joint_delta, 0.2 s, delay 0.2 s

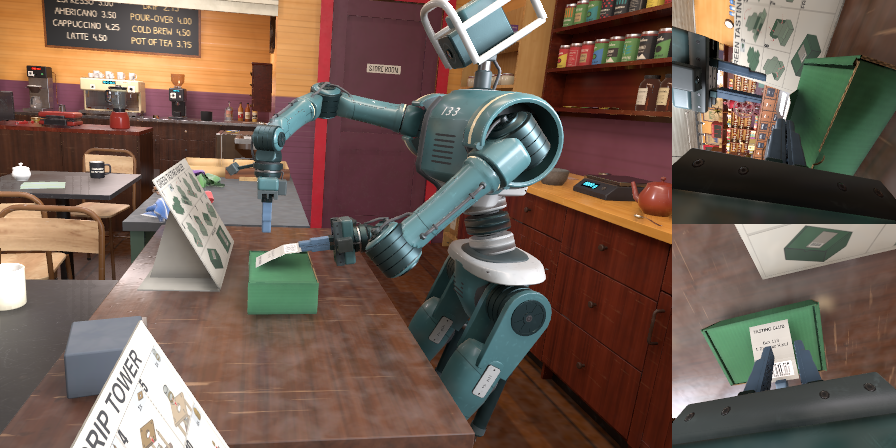R joints 102 20 -115 85 105 -69 60, 504 -74 158, 1 4 -100, -2 -100 -4, 30. L joints 48 6 -106 104 -35 -105 9, 414 -46 116, 99 -1 -15, -15 1 -99, 0. Torso joints 430. Base. Camera 551 1128 462, -17 -96 -24, -98 16 6

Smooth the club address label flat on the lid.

R452427484443468511529500 L469498495472472513512499 B500500500
